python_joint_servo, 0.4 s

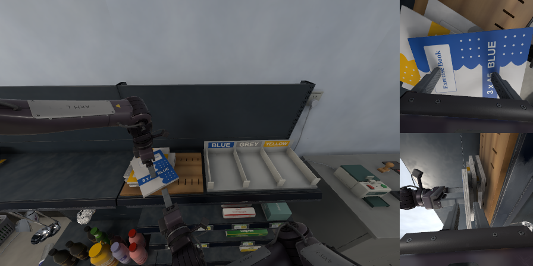R joints 38 14 -109 110 83 -31 -81, 417 111 1121, 91 42 0, 0 0 -100, 26. L joints 123 27 -131 88 -66 29 -101, 548 194 1138, 0 0 -100, -92 -38 0, 100. Torso joints 867. Base. Camera 142 -3 1595, 82 -4 -58, -4 -100 0
right.servo_j([0.667, 0.245, -1.907, 1.919, 1.447, -0.537, -1.409])
right.gripper.move(0.026)
left.servo_j([2.141, 0.479, -2.290, 1.539, -1.152, 0.511, -1.761])
left.gripper.move(0.100)
torso.move(0.867)
base.move(0.000, 0.000, 0.000)

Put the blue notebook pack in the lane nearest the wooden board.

right.servo_j([0.708, 0.337, -1.877, 1.943, 1.289, -0.522, -1.284])
left.servo_j([2.137, 0.477, -2.291, 1.534, -1.148, 0.509, -1.762])
